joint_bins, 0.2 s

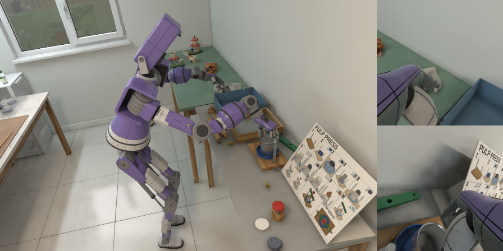R joints 76 8 -39 66 2 -90 63, 664 -133 122, 1 -1 -100, 81 -59 1, 52, tips 15 1 124, 15 92 126, 6 44 74, -10 40 66. L joints -5 56 27 111 28 -53 96, 455 520 142, 60 -22 -77, -34 -94 0, 96, tips 15 12 123, 21 -106 124, 4 -106 125, -13 -107 122. Torso joints 457. Base. Camera 396 -1320 998, -10 84 -54, 99 4 -12

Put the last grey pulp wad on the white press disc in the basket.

125 135 126 152 130 110 137 130 128 132 128 128 126 128 128 128 128 128 128 128 128 128 128 128 128 128 128 255 128 128 128 128 128 128 128 128 128 128 128 128 128 128 128 128
